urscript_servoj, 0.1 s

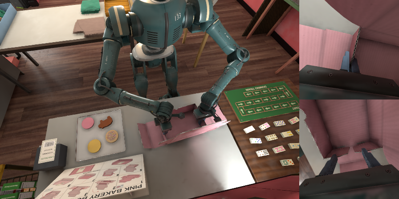R joints 65 26 -73 84 68 -92 -37, 499 -109 87, -1 1 -100, 100 3 -1, 73. L joints 63 31 -84 88 56 -74 61, 519 133 24, 23 0 -97, 2 -100 0, 3. Torso joints 368. Base. Camera 729 -234 831, -48 12 -87, 26 97 -1
servoj([1.1394, 0.4465, -1.2804, 1.4667, 1.1940, -1.6134, -0.6494]) # right
rq_move(85) # right
servoj([1.1054, 0.5397, -1.4718, 1.5281, 0.9761, -1.2924, 1.0596]) # left
rq_move(249) # left
set_torso([0.368])
set_base([0.000, 0.000, 0.0000])

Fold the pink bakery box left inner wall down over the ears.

servoj([1.1230, 0.4426, -1.2942, 1.4520, 1.1696, -1.5827, -0.6551]) # right
rq_move(81) # right
servoj([1.0998, 0.5284, -1.4715, 1.4947, 0.9969, -1.2859, 1.0371]) # left
rq_move(250) # left
set_torso([0.367])
set_base([0.000, 0.000, -0.0001])
